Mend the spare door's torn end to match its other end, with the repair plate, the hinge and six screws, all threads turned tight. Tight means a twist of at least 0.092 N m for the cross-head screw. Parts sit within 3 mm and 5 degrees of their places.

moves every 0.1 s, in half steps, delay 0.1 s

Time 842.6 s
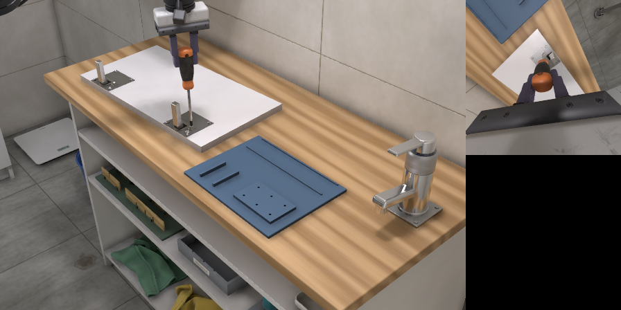C534 R467645552501600500407500462031e379592532

R502506500498542500500
R504504499500590500500
R506502499500610500500
R504502499500614500500
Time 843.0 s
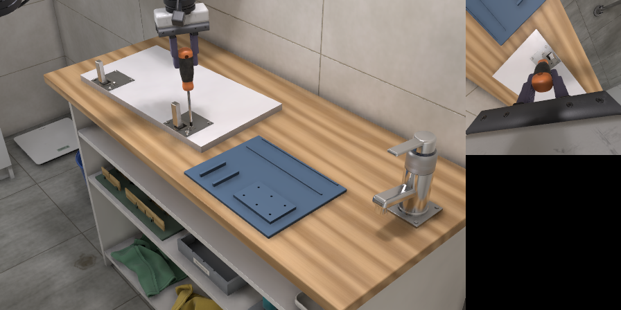C534 R468646552500600500400500494031e380594533

R503502497500614500500
R503502495500612500500
R501502496500612500500
R501502496498614500500
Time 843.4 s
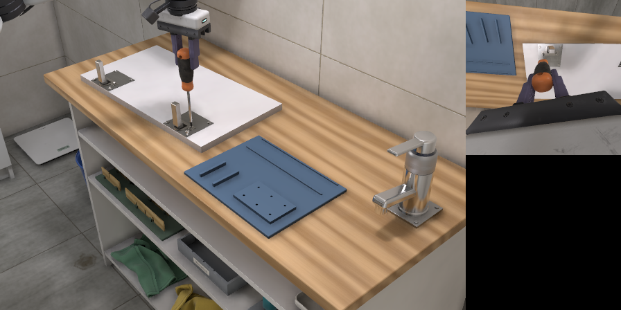C534 R468646552500600500429500571031e380597534

R499502496498614500500
R499502496498612500500
R499502496500612500500
R497502497500614500500
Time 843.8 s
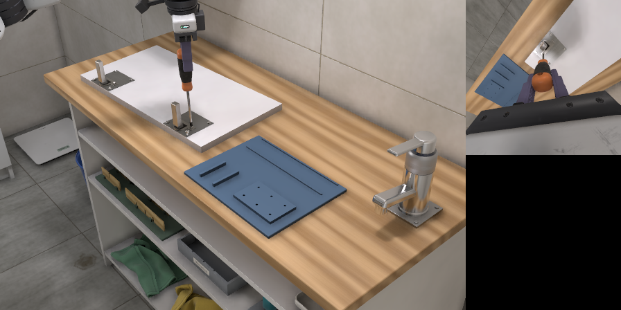C534 R468646551500600500496500600031e380599534

R497502497498614500500
R497502497500612500500
R495502497500612500500
R496502499498614500500
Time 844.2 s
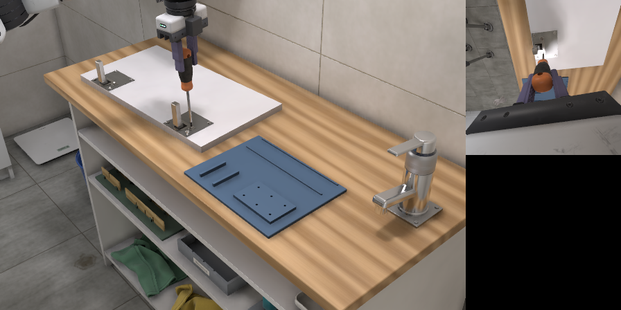C534 R468646550501600500579499562031e379603535

R496502501498614500500
R496502501500612500500
R496502501500612500500
R499502502500614500500
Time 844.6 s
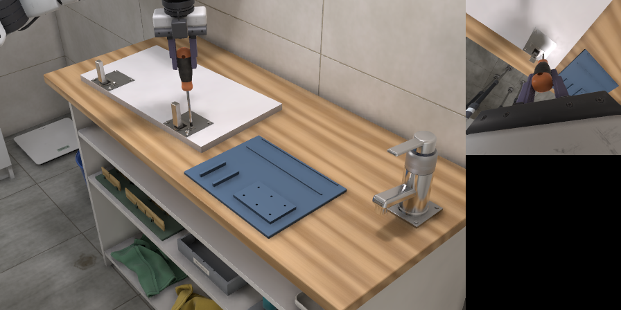C534 R467646551501600500600499492031e378604536

R499502502500614502500
R499502502500608500500
R499502502500578500500
R500502502500546500500
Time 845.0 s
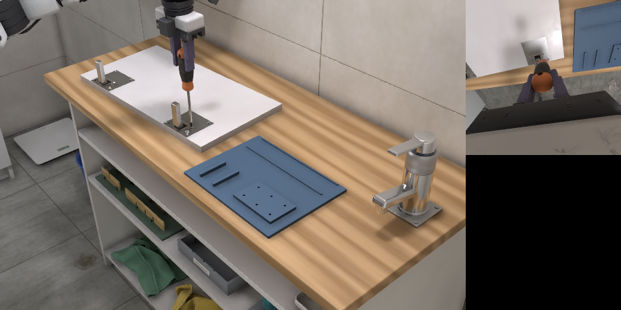C534 R466646551500600500556500417031e378606536

R500502500500522500500
hold
hold
hold
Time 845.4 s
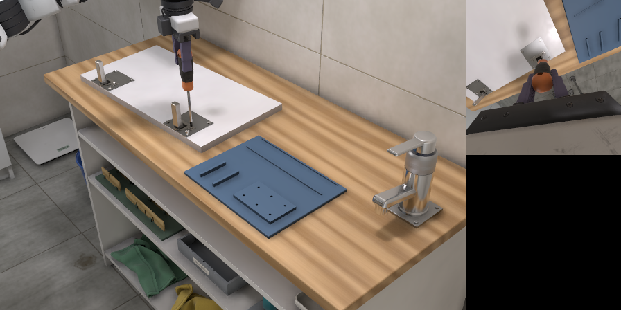C534 R466646551501600500544500410031e378606536

R502500500500496500500
R502496500500492500500
R502492500
R500488500500490500500
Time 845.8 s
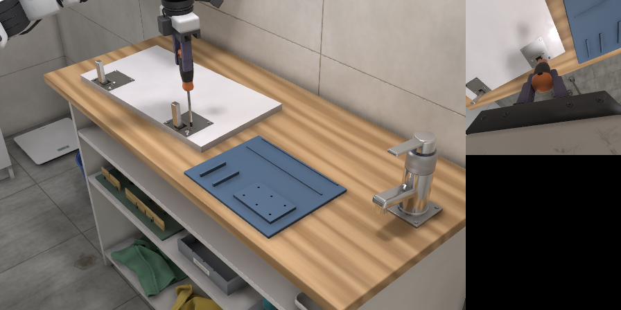C534 R466646551500600500547500412031e379606536

R500488498500454500500e502500500
R501492496500416500500
R501494494498398500500
R501492494498394500500
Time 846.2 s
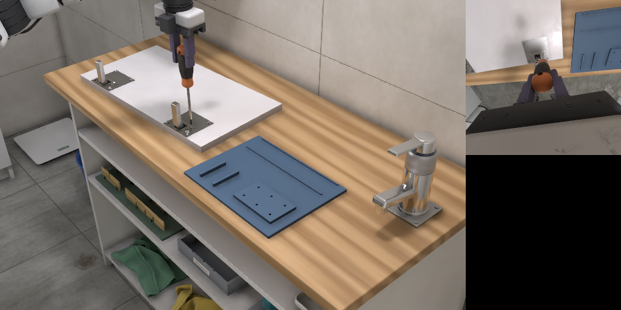C534 R466644550500600500585500447031e379605536

R500490492500394500500
R500490490500394500500
R497490488500394500500
R497492486500394500500
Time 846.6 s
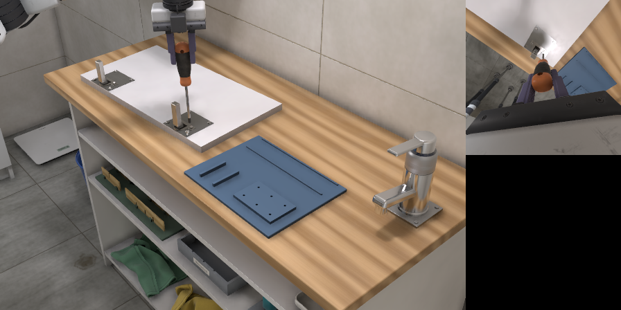C534 R466642548500600500597500523031e379602535

R497494486500394500500
R497496488500394500500
R498496490500394500500
R498496490500394500500
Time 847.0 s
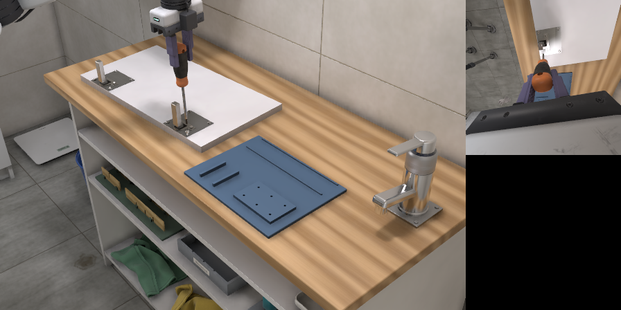C534 R466641546500600500552500586031e377598535

R496498493500394500500
R497502495500394498500
R497504497500392500500
R497506497498396500500
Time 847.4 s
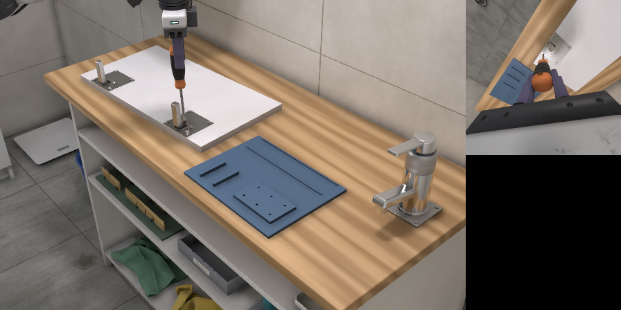C534 R465641544501600500485500599031e376596534

R498508499500410500500
R499508502500426500500
R500504502500456500500
hold
